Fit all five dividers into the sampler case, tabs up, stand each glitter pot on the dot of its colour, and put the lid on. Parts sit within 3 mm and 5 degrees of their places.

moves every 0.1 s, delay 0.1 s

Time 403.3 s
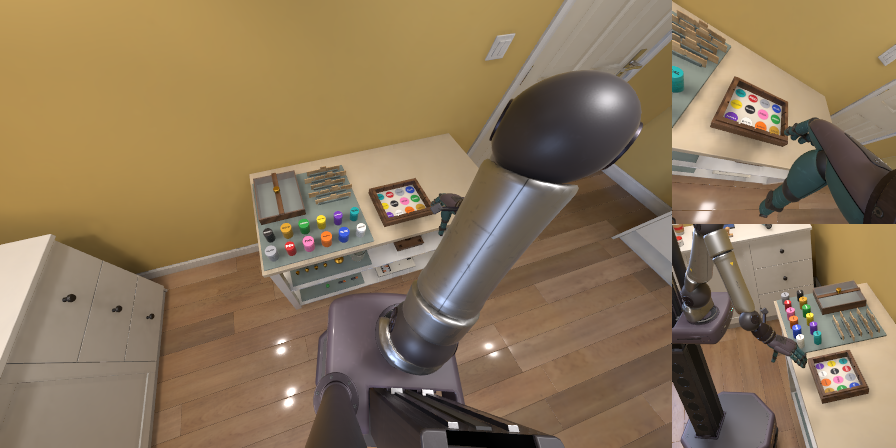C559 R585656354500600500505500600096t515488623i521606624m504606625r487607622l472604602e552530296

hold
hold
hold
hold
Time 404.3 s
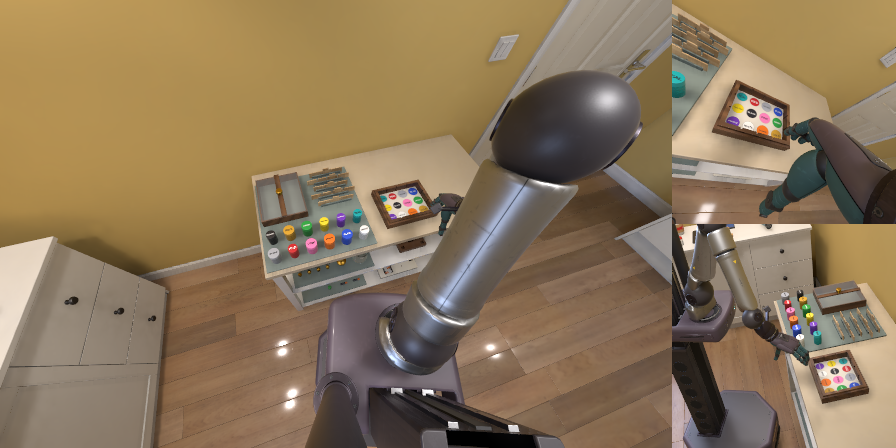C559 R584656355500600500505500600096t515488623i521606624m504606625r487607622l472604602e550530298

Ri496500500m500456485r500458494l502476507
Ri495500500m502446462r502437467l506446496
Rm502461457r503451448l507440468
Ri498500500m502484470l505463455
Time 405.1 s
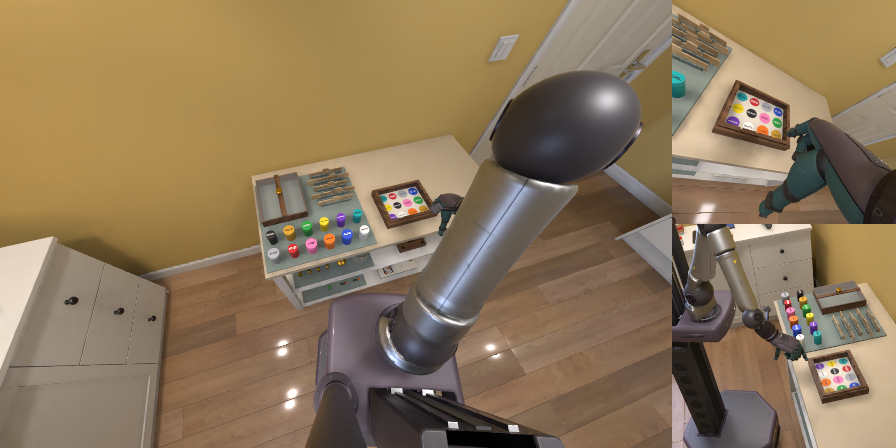C559 R584656355500600500505500600072t515488623i515605624m506544576r490539570l479538562e550530298

R497500502500498500500
R492501505500496500500r500500498
R486501509500493500500r500500499e502501502
R478502514500490500500e504502502
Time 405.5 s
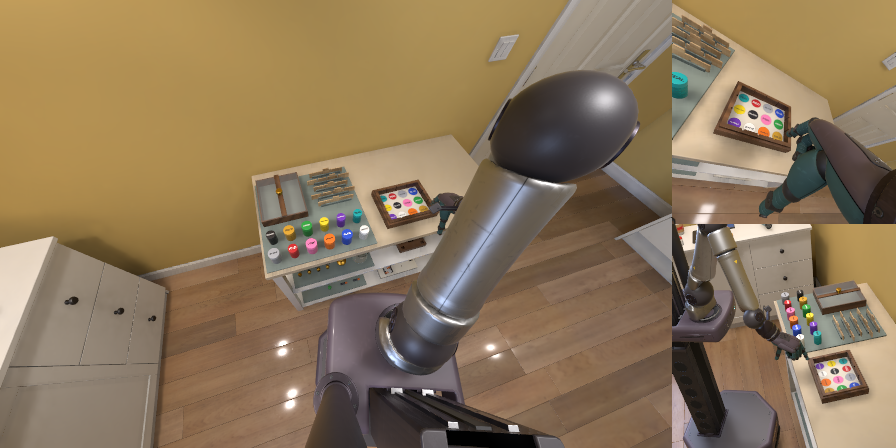C559 R583656356500600500502500600072t515488623i515606624m506544574r490540567l478539560e550530298

R471503519500486500500e506502502
R463503523501483500500e506503504
R456502526502480500500e507504505
R449501528502478500500e507504506
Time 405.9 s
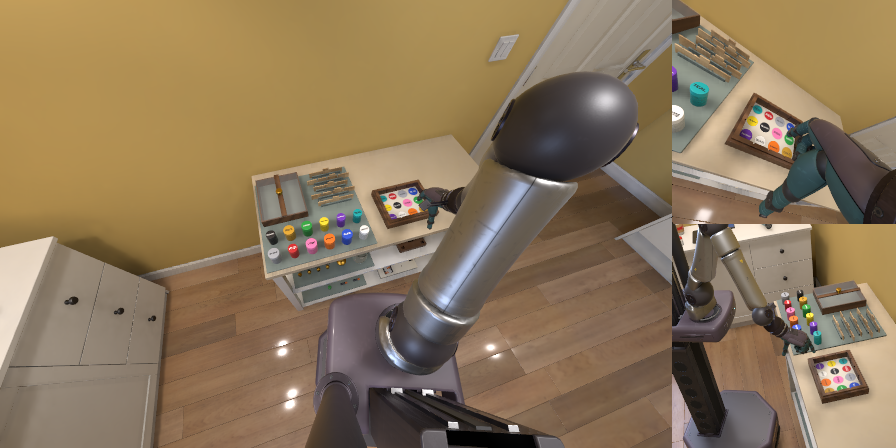C559 R573658363500600500486500599072t515488623i515606624m506544574r490540566l478539560e551531299

R445502530502477500500e510506509
R443510530501479498500e513511515
R444518530500483496500e516516522
R444525530499486494500e519522528
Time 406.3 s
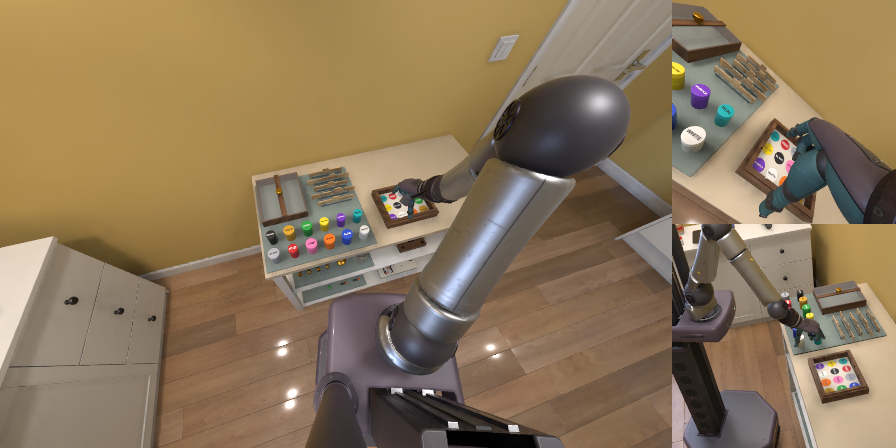C559 R555660373502600501461499592072t515488623i515606624m506544574r490540566l478539560e554533302

R442524531500489494500e521526530
R438519532501490495500e523529531
R435512532503492496500e524531529
R434504533505495497500
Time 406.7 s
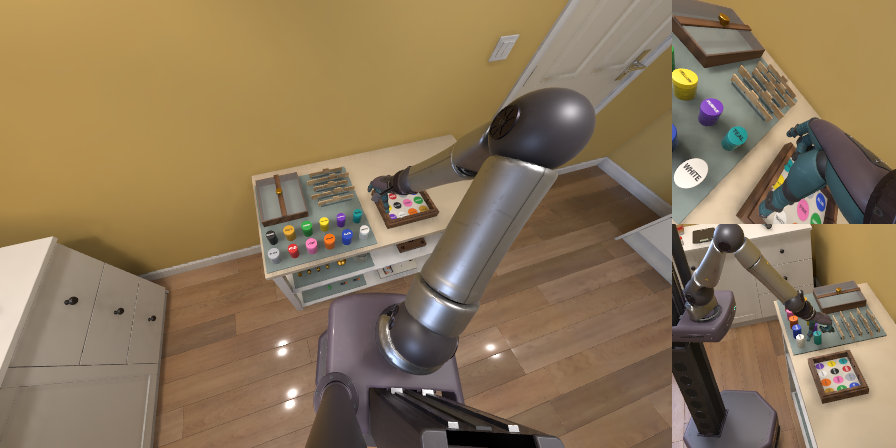C559 R535668383508600501449504586072t515488623i515606624m506544574r490540566l478539560e560541312

R436497532506498499500e527538528
R439489532506501500500e527542527
R445482531507504502500e527544525
R452476529506506503500e524545523
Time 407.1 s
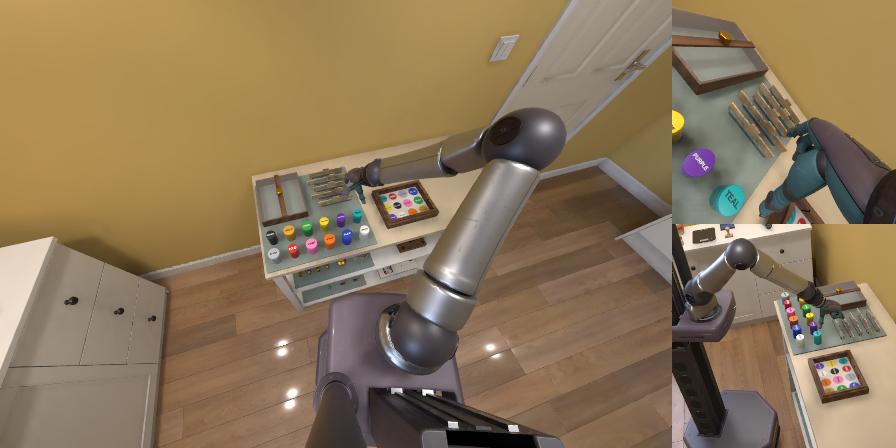C559 R514667395510599507447499585072t515488623i515606624m506544574r490540566l478539560e568553321

R460470527506508504500e522544520
R468466525504510505500e519544518
R477465523503512505500e517542515
R486465521502513506500e515540512
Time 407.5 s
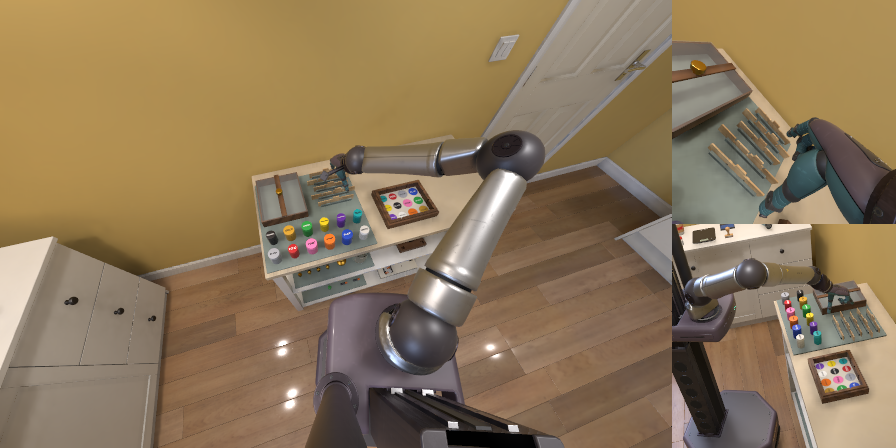C559 R500658404507599512456492589072t515488623i515606624m506544574r490540566l478539560e576567328

R494467518501513506500e513537510
R500469515500512506500e512535508
R504473512500511505500e510530506
R507477510499510504500e507525505
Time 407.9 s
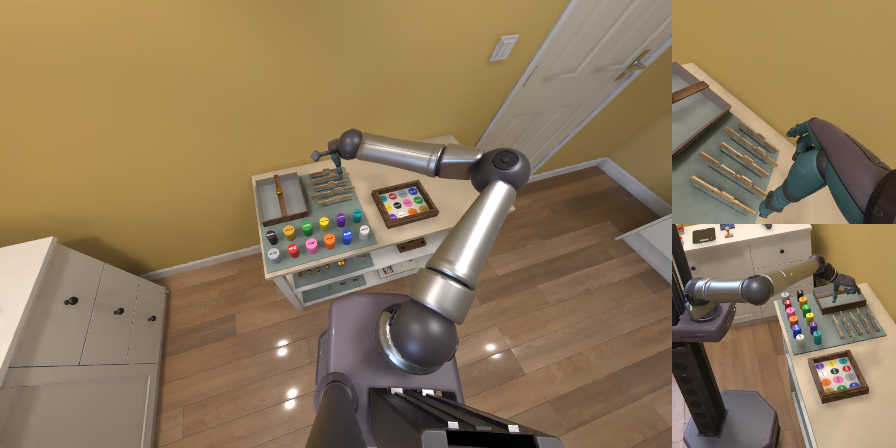C559 R498647411502599512470489595072t515488623i515606624m506544574r490540566l478539560e581580332

R508482508499509504500e506520503
R507486505499507503500e503516503
R505491503499505502500e502511502
hold
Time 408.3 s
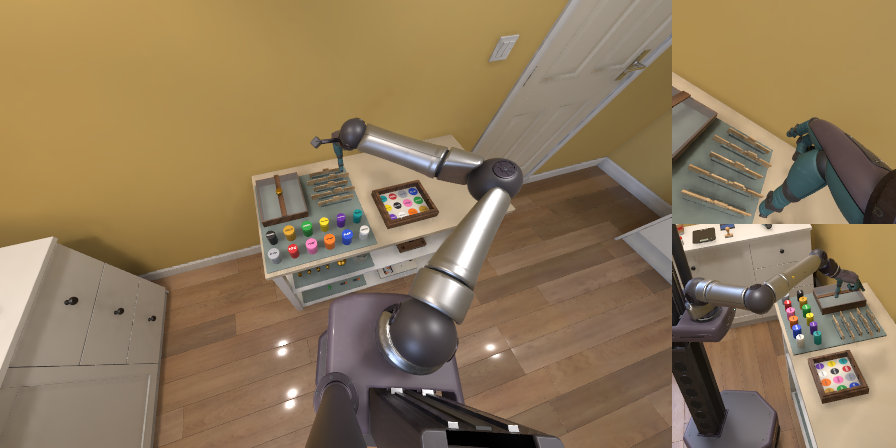C559 R500641413499599511480489597072t515488623i515606624m506544574r490540566l478539560e583587333

hold
R500499499
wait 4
R501499498
hold
hold
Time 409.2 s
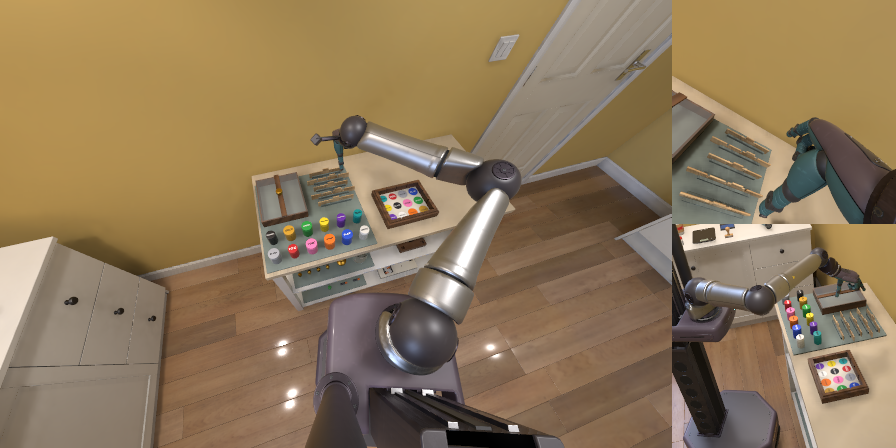C559 R500640414498599510482490598072t515488623i515606624m506544574r490540566l478539560e583589333

R501499498
hold
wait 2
R500503499t500506502i500494502
R500507499t500512502i500489502
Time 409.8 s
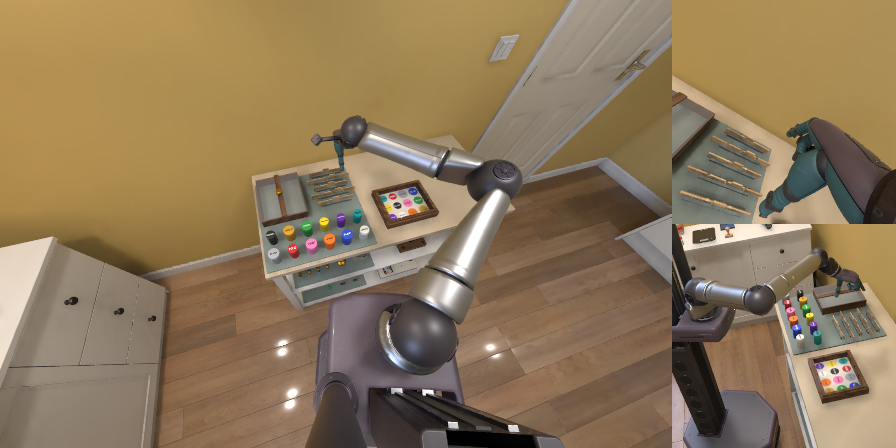C559 R500640414498599510482490598071t515488623i515605624m506544574r490540566l478539560e583588333

R500512499t500511501i500488501
R500515499t500510499i500489497
R500519499t500508495i500490491
R501523499t500510489i501487483e502514502
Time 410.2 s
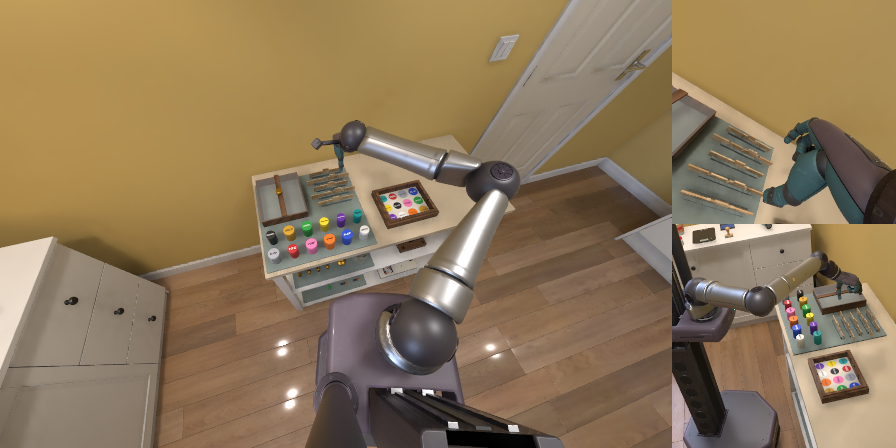C559 R500645414498599510482490598049t515502624i515589624m506544574r490540566l478539560e583590333

R501527499t501512484i501490486e502519503
R501529499t501510487i501491492e503519502
R500529499t501512492i501491498
R500530498t500510497i501487499
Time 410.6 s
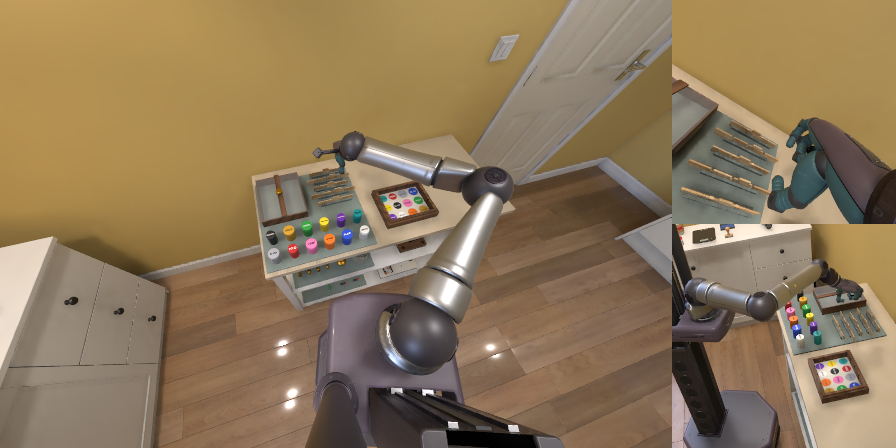C559 R500654414498599510482490598027t517517608i517574608m506544574r490540566l478539560e584595334

R500530499t501511499i501495500
R500531499i501495500
R500530499501500501500t501505500i500497500e499520503
R501530499t500498500i500498499e500520502
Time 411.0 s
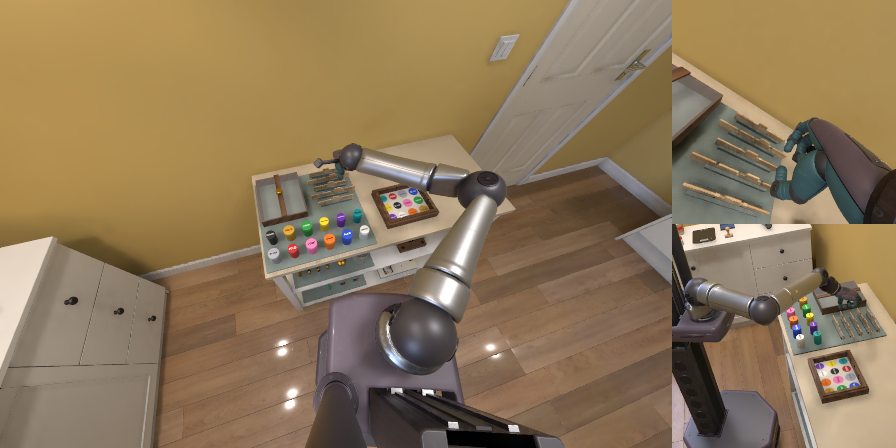C559 R500664414499599510482490598010t518529607i518565608m506544574r490540566l478539560e583599335

R501529499t500504497i501490496m500500498r500500498l501500498e501521501
R501528499t500500499i501497499m500499500r500500499l501500500e500519501
R500525499t501508497i502492497m500500498r500500498l500500498
R500522499t500500501i499505502m500500501r500500501l500500501
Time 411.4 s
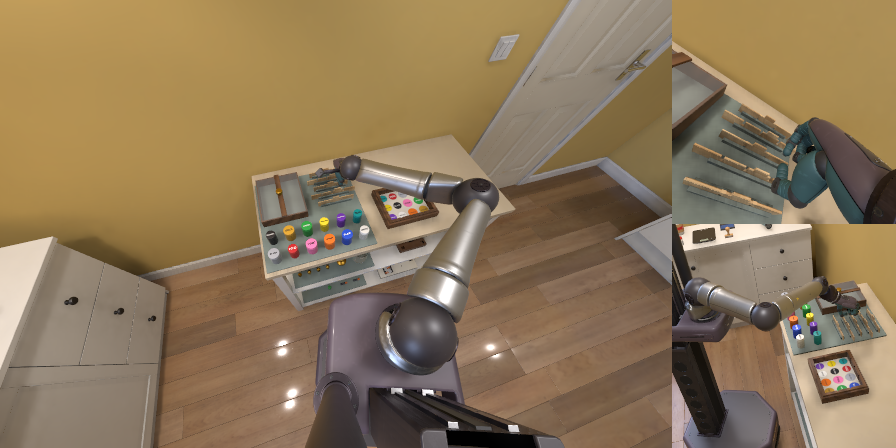C559 R500674414498599511482489598005t518531605i519559606m506543573r490540565l479539559e583606336

R500518499t500499502
R500515498
R500511499
R500509499
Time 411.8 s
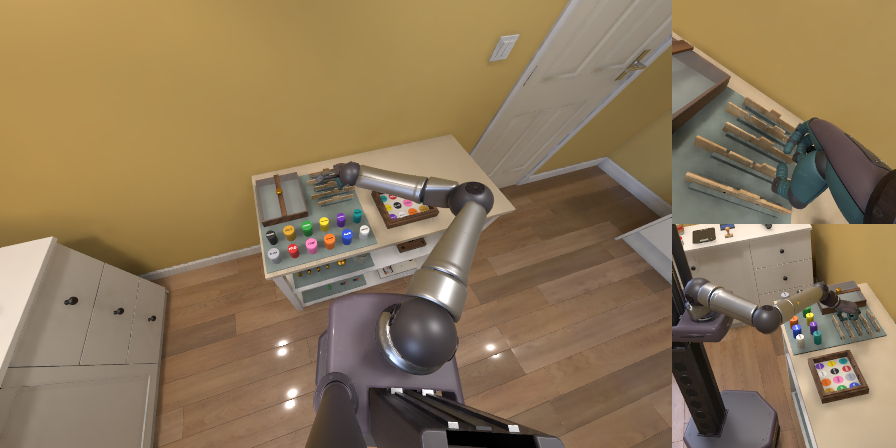C559 R500680414498599511482489598007t518531606i518563608m506543574r490540566l479539560e583610336

R500507499
R501505499
R501503499
R501502499
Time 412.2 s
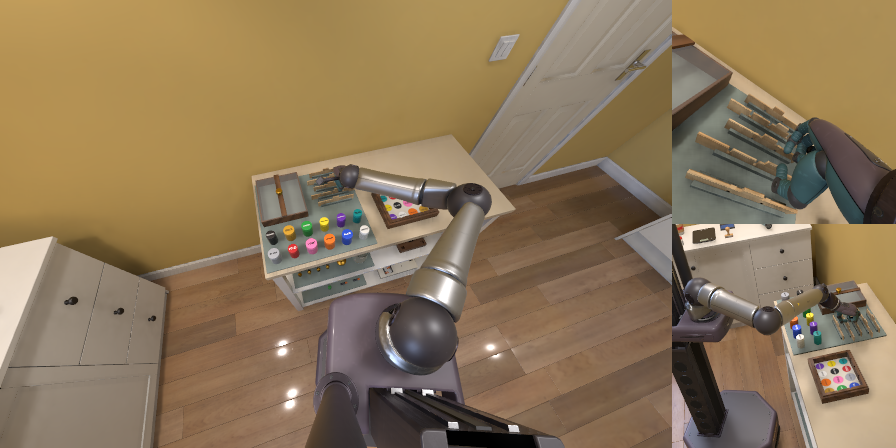C559 R500683414498599511482489598007t518531607i518563608m506543574r490540566l479539560e582611336

hold
R500501499
R500501499
R500501499
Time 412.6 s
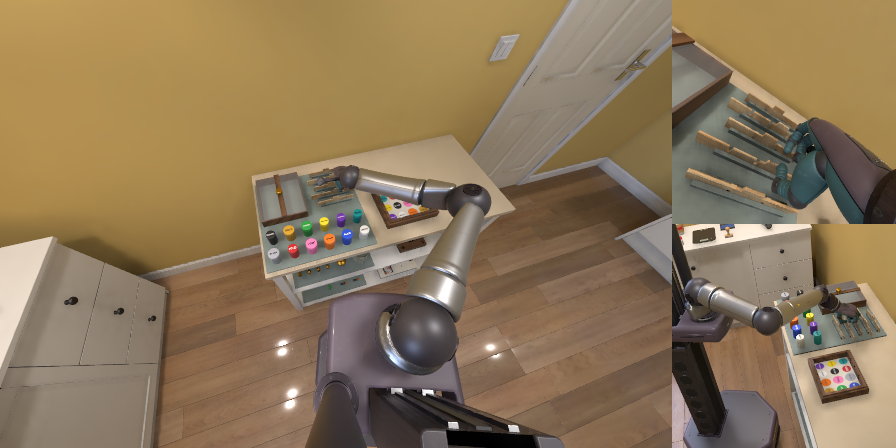C559 R500684414498599511482489598007t518531607i518563608m506543574r490540566l479539560e582612336

hold
hold
hold
R500506498
R500513498499499500500t500505500i501495500e499510500
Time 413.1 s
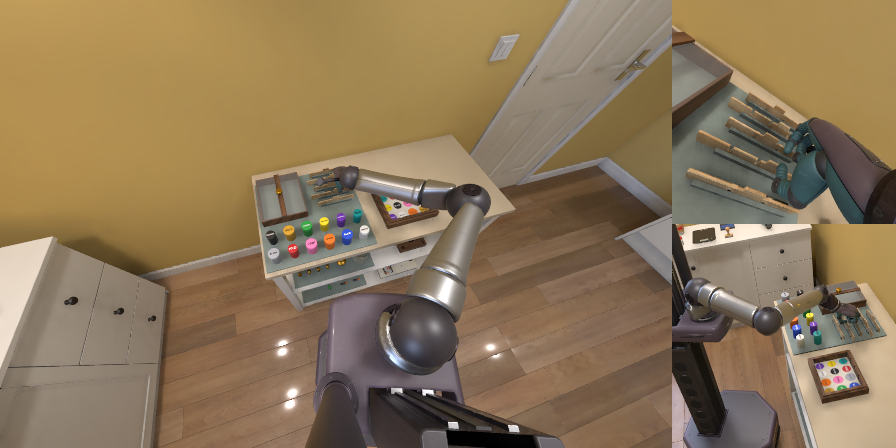C559 R500684414498599511482489598007t518531607i518563608m506543574r490540566l479539560e582612336

R500517498e497513501
R501516499i501495500
R501510499i500495500
R500505498i500495500
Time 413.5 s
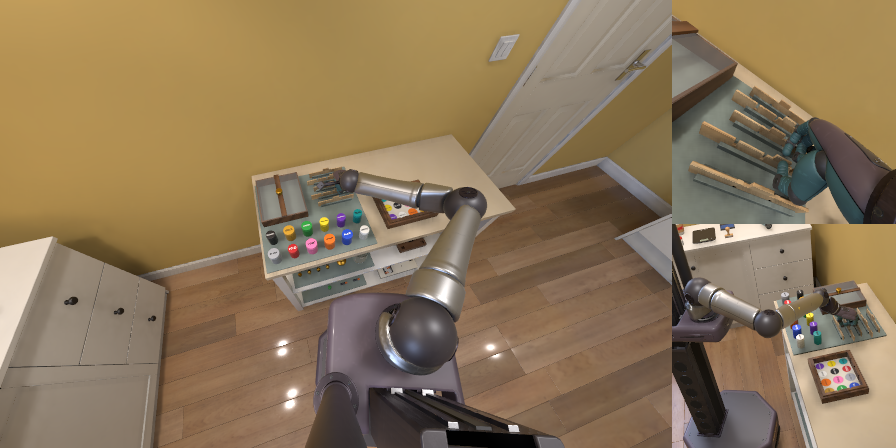C559 R500689413498599510481490598000t518536607i519558608m506543574r490540566l479539560e582615336

Rt500501500i500495500
Rt500502500i501495500
Rt500503500
Rt501507495i502493495m500500499r500500499l500500499
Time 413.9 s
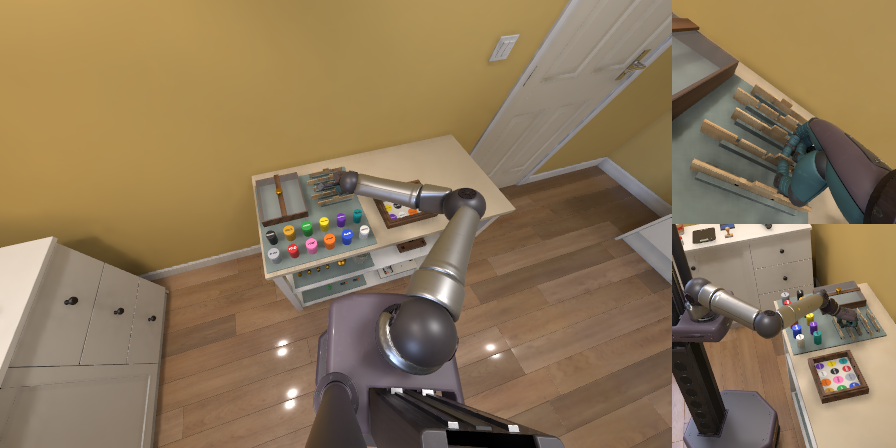C559 R500690413498599510481490598000t518537607i519553609m506543574r490540566l479539560e582616336

Rt502515489i503486489m500500497r500500497l500500497
Rt503521484i504481483l501500497
R501494500t503521485i503481484m500500497r500500497
R501485500t504523485i505479484m500500497r500500497l501501497
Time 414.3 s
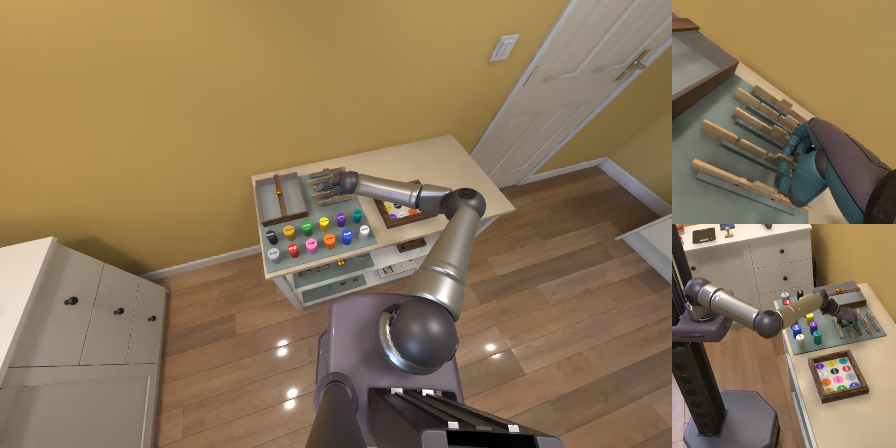C559 R500690413498599510481490598000t517538606i519552608m506543571r490540563l479539557e582616336

R501473499m500500497r500500497
R502460499i505479483m500500497r500500497l500500498e505478498
R513457496t504523483m500500497r500500497l500500498
R533463492
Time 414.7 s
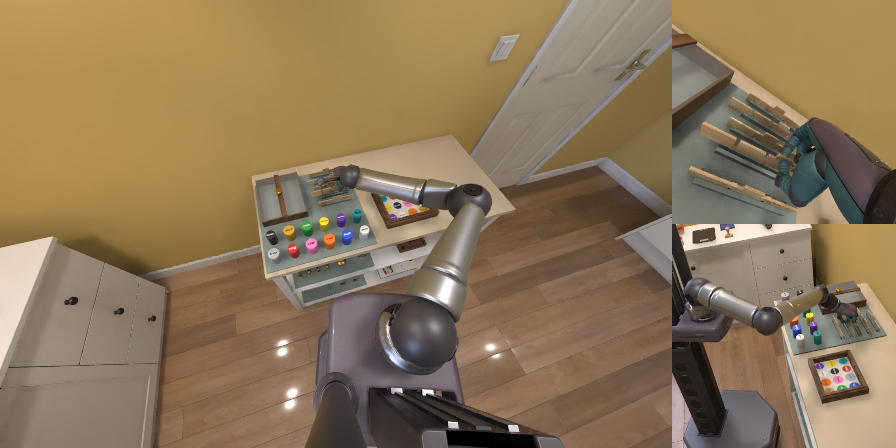C559 R501681413498599510481490598000t517538607i519552609m506543567r491540560l479540554e583612336

R552476486i505479482m500500497r500501498l500501498e540482470
R565487484e547487461
R569495482500500500500e545491458
R571499482m500501499r499501499l500501499e544492454
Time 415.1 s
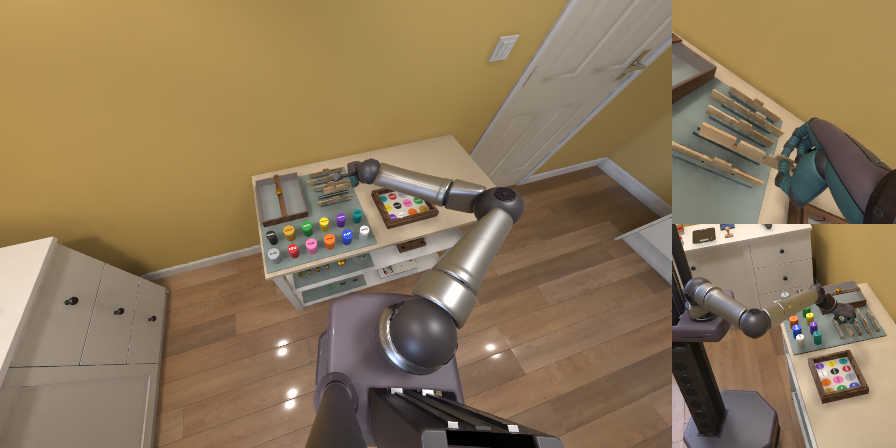C559 R517673409498599510481490598000t517538607i519552609m506543564r491541557l479541552e594605328

R571500481e540491452
R572499482e535490452
R571499482m500501499r500501499e532488450
R571499482e528488450
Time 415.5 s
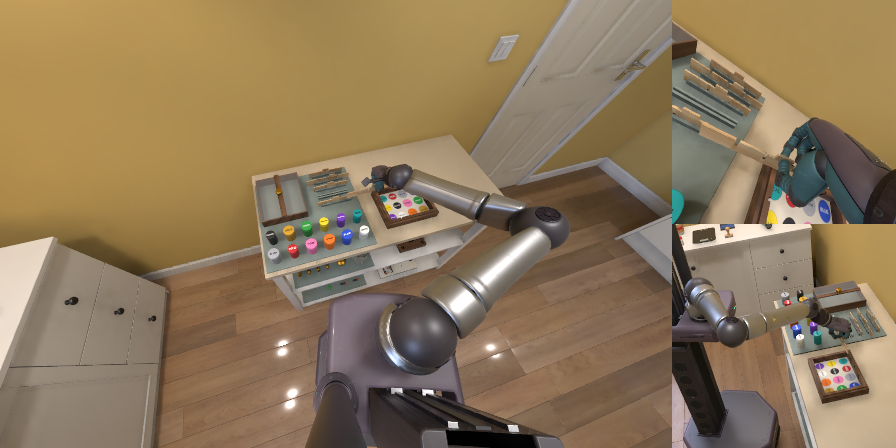C559 R541673403498599510481490598000t517538607i519552609m506544563r490542557l478542551e608602312

R571499482e524488451
R571499482e519488454
R567502483e515490459
R560506485e512496465
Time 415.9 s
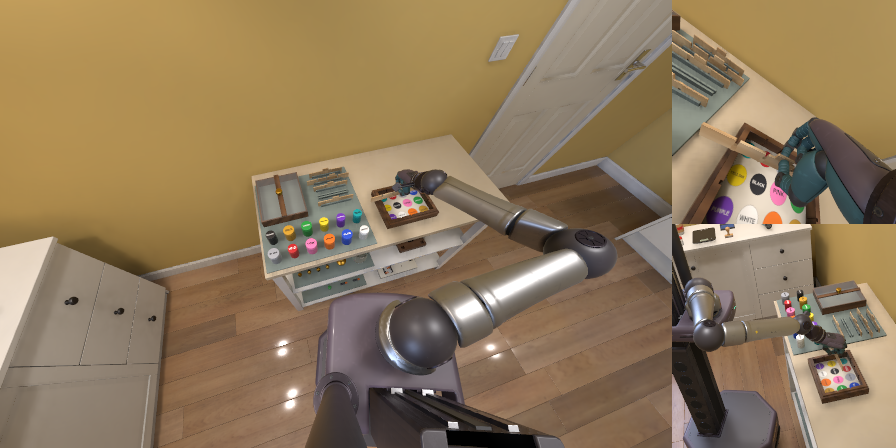C559 R565673398498599510481490598000t517538607i519552609m506545562r490542556l478542551e616598295

R544511488e508504477
R526515492
R511515496
R504511498
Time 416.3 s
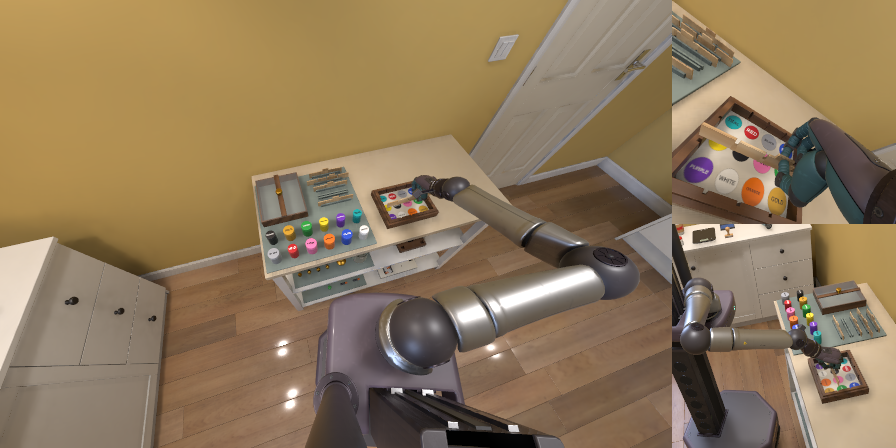C559 R579677394497599510481490598000t517538607i519552609m506545562r490542556l478542551e620598286

R501507499
R499504499
hold
Rt505522484r500501500
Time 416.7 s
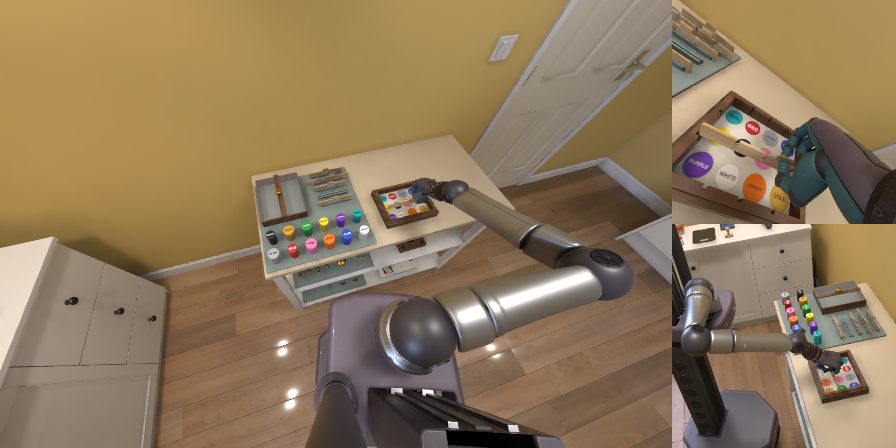C559 R579680394498599510481490598000t517538607i519552609m506545562r490542556l478542551e620599286

hold
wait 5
R497501499501501501500
R497503498501502503500
R497504498501502503500
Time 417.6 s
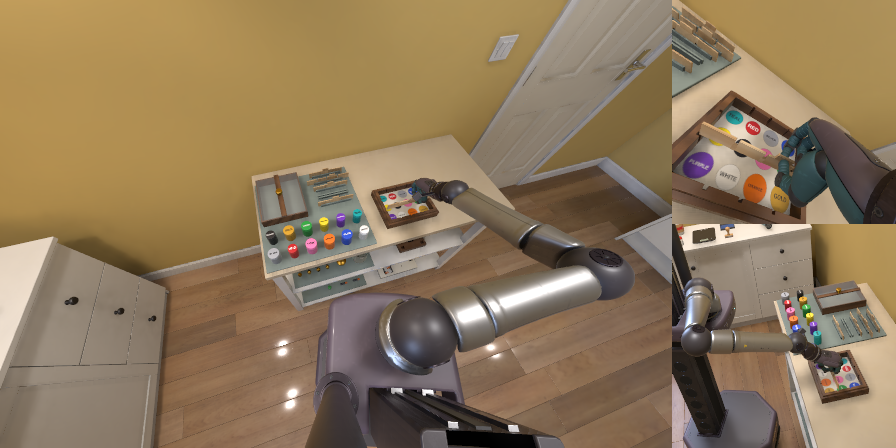C559 R579680394498599510481490598000t517538607i519552609m506545562r490543556l478542551e620600286

R499504499
R499504499
R499504499
R499504499
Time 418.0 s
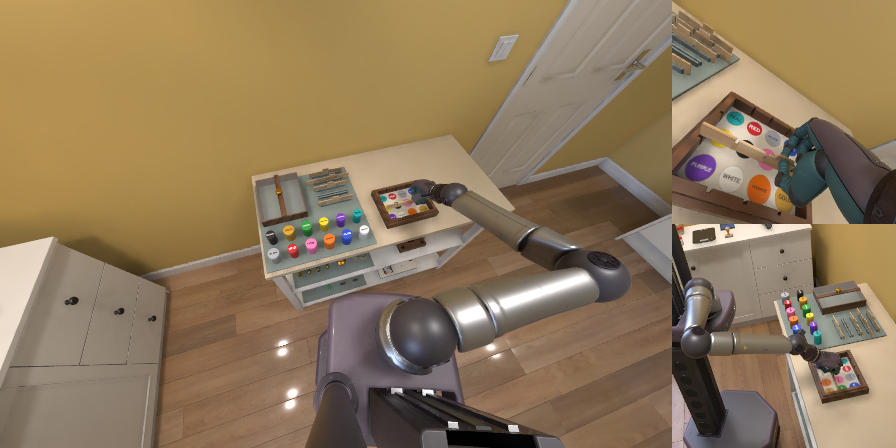C559 R579682394495599511483488598000t517538607i519552609m506545562r490543556l478542551e620602285

R499504499
R499504499
R499503499
hold
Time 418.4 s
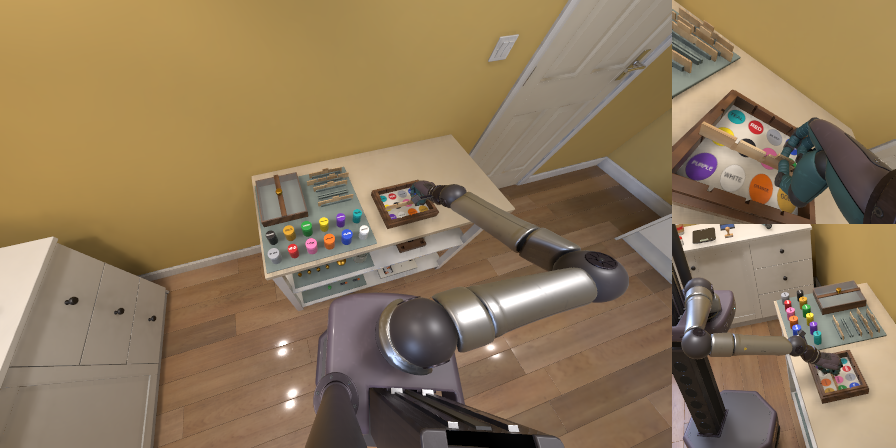C559 R578683394495599511483488598000t517538607i519552609m506545562r490543556l478542551e620603285

hold
hold
R499506499
R499512499
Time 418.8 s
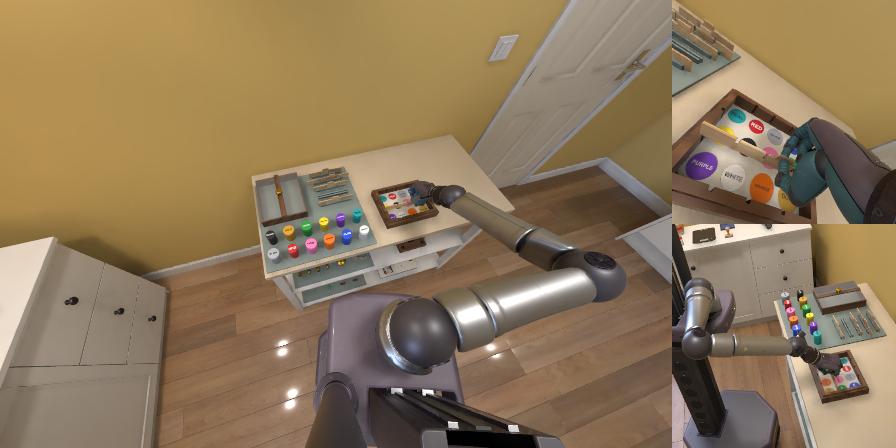C559 R579684394495599511483488598000t517538607i519552609m506545562r490543556l478542551e620603286

R499516499e500516502
R498516499e500515502
R497511499
hold
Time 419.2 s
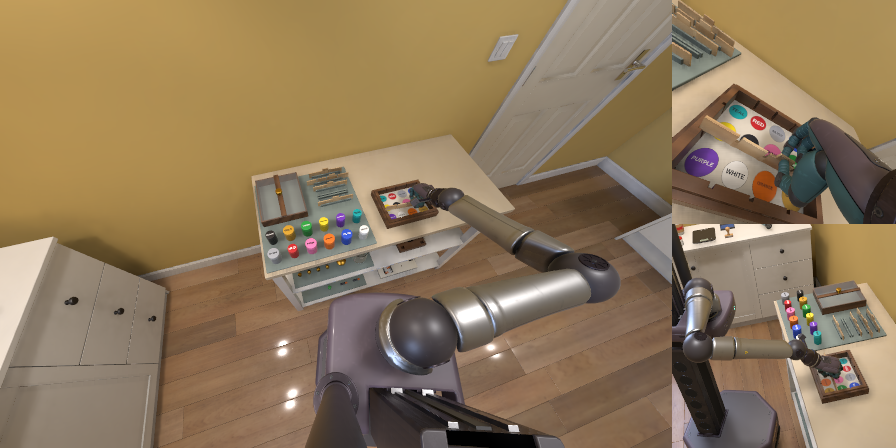C559 R579688394495599512483488598000t517538606i519552608m506545562r490543556l478542551e620606286

hold
hold
R498508499500500499500
R498507499500500498500
R497507499501500497500
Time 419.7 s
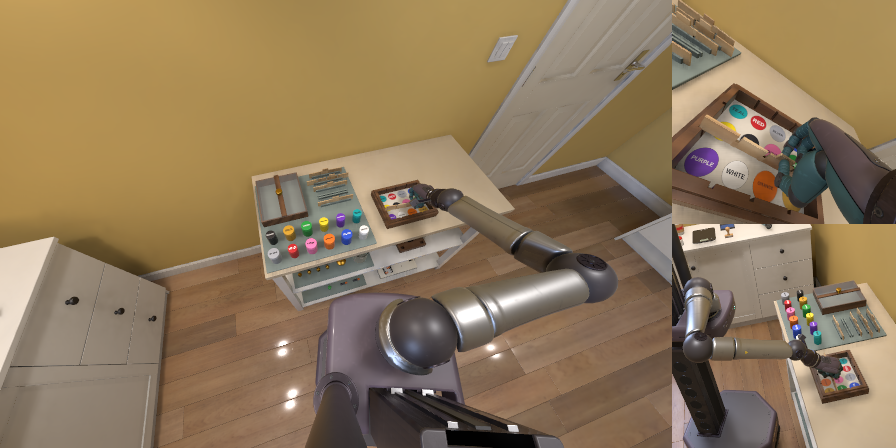C559 R579688394495599512483487598000t517537605i519552608m506545562r490543556l478542551e620607287

R497506499501500496500
R497506499501500496500
R497505499501499496500
R497505499501499496500
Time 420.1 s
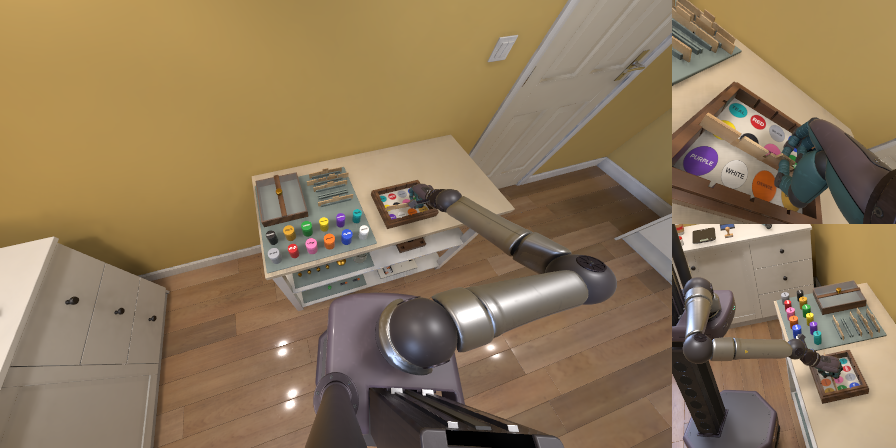C559 R579688394498599513483487598000t517537606i519552608m506545562r490543556l478542551e620608286

R497504499501500496500
R497504499501500496500
R497505499
R497508499
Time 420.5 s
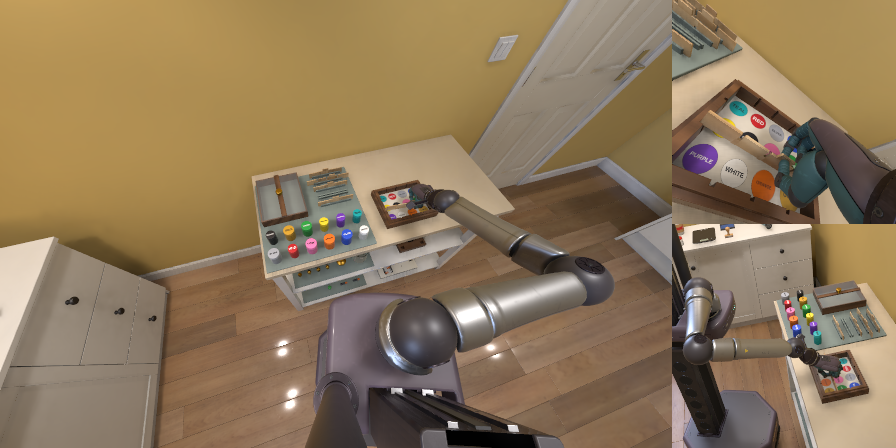C559 R579688394503599515482486597000t517537606i519552608m506545562r490543556l478542551e620609286

R497510499500500499500
R497513499
R497515499
R497515499
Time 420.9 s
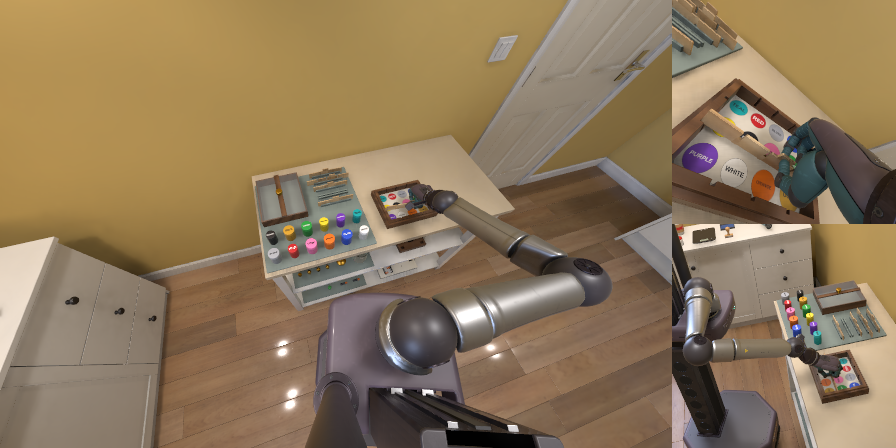C559 R579688395505599516482485597000t517537605i519552608m506545562r490543556l478542551e621610286

hold
Rt504522488
hold
hold
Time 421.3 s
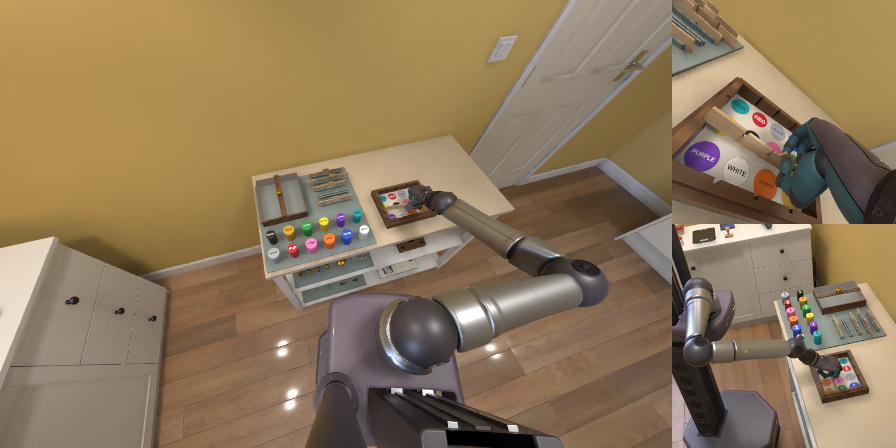C559 R579689395505599516482485597000t516538603i519553608m506545562r490543556l478542551e621612286

hold
R499509500500500499500
R499509500500499498500
R499508500501499497500
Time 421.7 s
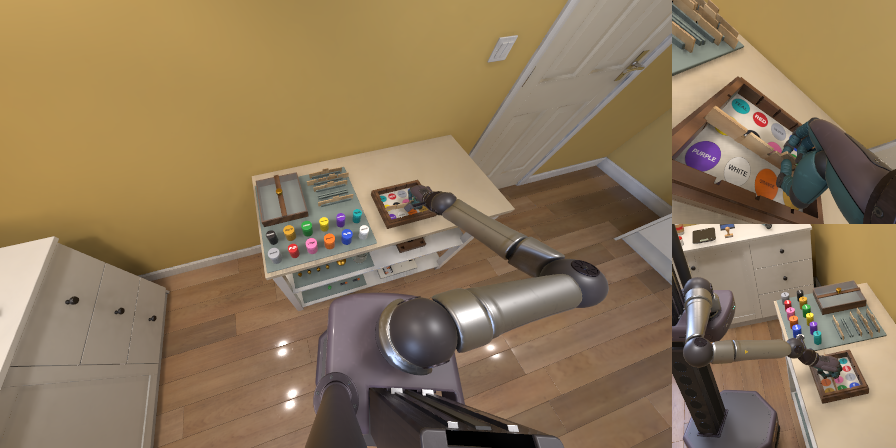C559 R579690394505599516482485597000t515538603i519553608m506545562r490543556l478542551e621612286

R499508500501499496500
R498507500501500496500
R499507500501500496500
R499506500
